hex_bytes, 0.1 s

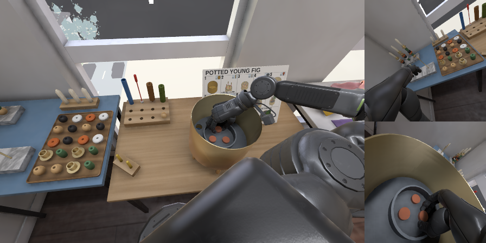R 151 499 342, 0 100 3, -99 0 -10, 21, tips 14 27 125, 24 63 125, 6 64 125, -10 43 56, -22 42 51. L -543 337 -13, 0 100 0, 36 0 -93, 96, tips 14 31 112, 21 -124 112, 4 -125 113, -13 -125 110, -29 -121 89. Base. Head -36 52. Camera 676, 1 80 60, 100 -2 0

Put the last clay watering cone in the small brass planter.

8008047EF800800800C247FE7F480580180F805800811802800800800800800800800800800800800800000800800800800800800800800800800800800800800800800800800800800
